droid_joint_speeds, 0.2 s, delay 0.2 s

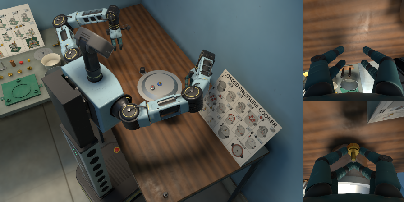R joints 100 32 -104 69 117 -94 149, 518 -176 144, -29 13 -95, -40 -92 0, 22, tips 19 -19 130, 19 19 130, -19 6 126, -19 -4 125. L joints 107 78 -85 125 -74 106 -64, 364 295 233, 0 0 -100, -41 -91 0, 39, tips 18 28 131, 19 -28 131, -19 -27 131, -19 27 131. Torso joints 649. Base. Camera -290 -797 1282, 40 47 -78, 76 -65 0

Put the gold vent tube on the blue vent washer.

[0.16, 0.12, 0.21, 0.38, -0.12, -0.08, -0.62, 0.93, 0.000, 0.000, 0.000, 0.000, 0.000, 0.000, 0.000, 0.000, 0.000, 0.000, 0.000, 0.000, 0.00, 0.00, 0.00, 0.00, 0.00, 0.00, 0.00, 0.65, 0.000, 0.000, 0.000, 0.000, 0.000, 0.000, 0.000, 0.000, 0.000, 0.000, 0.000, 0.000, 0.000, 0.000, 0.000, 0.00]
